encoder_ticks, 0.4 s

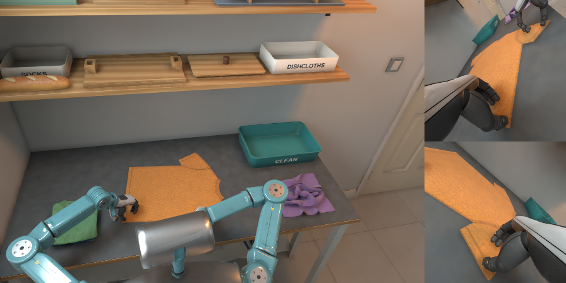R joints 133 35 -101 138 71 -98 121, 485 -139 816, 0 -1 -100, 94 -35 0, 36, tips 15 21 124, 21 72 125, 4 72 126. L joints 117 51 -89 107 91 -57 6, 597 148 816, 0 0 -100, -63 78 0, 36, tips 15 -22 124, 21 -72 125, 4 -72 125. Torso joints 77. Base. Camera -281 69 1950, 73 -22 -64, -23 -97 7
3561,2446,903,3616,2856,930,3425,36,15,21,124,21,72,125,4,72,126,3378,2624,1040,3264,3082,1399,2118,36,15,-22,124,21,-72,125,4,-72,125,77,0,0,2048

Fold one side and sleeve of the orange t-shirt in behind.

3556,2451,898,3612,2849,935,3418,18,15,26,124,21,68,125,4,68,125,3374,2618,1037,3259,3079,1401,2120,26,15,-26,124,21,-68,125,4,-67,125,76,0,0,2048
